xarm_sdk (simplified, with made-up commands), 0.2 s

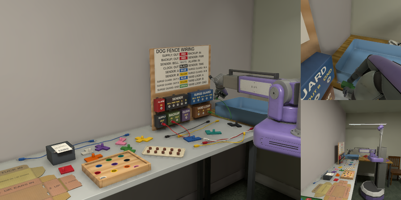R 673 -484 170, 55 -11 -83, -24 -97 -3, 0, tips 16 38 122, 16 62 122, 7 33 72, -8 29 65, -17 31 57. Base. Camera -271 1321 626, 64 -73 -22, -75 -66 -3
arm.set_servo_cartesian([673.3, -484.1, 170.1, -177.8, -34.0, -14.9])
arm.set_gripper_position(0)
arm.move_thumb(15.8, 38.3, 121.9)
arm.move_index(15.8, 61.9, 122.2)
arm.move_middle(6.5, 32.7, 72.2)
arm.move_ring(-7.5, 29.1, 64.6)
arm.move_little(-16.9, 30.6, 57.4)
base.move(0.0, 0.0, 0.0)

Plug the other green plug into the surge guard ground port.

arm.set_servo_cartesian([677.3, -485.5, 170.2, -177.7, -34.0, -14.9])
arm.set_gripper_position(2)
arm.move_thumb(16.1, 45.3, 119.5)
arm.move_index(16.1, 56.9, 121.2)
arm.move_middle(6.6, 32.8, 71.8)
arm.move_ring(-8.2, 28.7, 62.7)
arm.move_little(-16.0, 30.6, 58.1)
